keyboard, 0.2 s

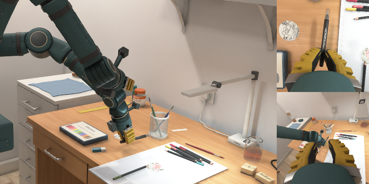R -31 338 1187, 28 39 88, 93 11 -35, 32. L -1 620 1395, 30 93 23, 58 2 -82, 9. Camera 672, 2 29 96, 100 -7 0

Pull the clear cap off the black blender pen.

R> a4 f7 w11 k1 q3 l1 x1 L> a20 r14 w11 i1 e8
